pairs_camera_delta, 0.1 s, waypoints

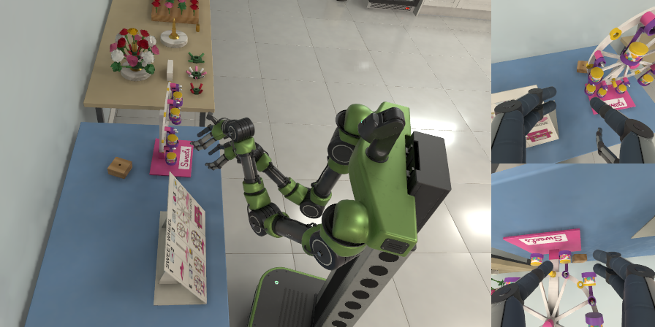R -158 -20 1881, -85 34 41, -3 74 -68, 59, tips 0 -39 145, 12 37 147, -12 37 147. L -185 -93 1620, -82 31 48, 19 -63 75, 49, tips 0 34 145, 12 -33 146, -12 -32 146. Base. Camera 1495, 13 -68 -73

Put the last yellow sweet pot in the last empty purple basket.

done
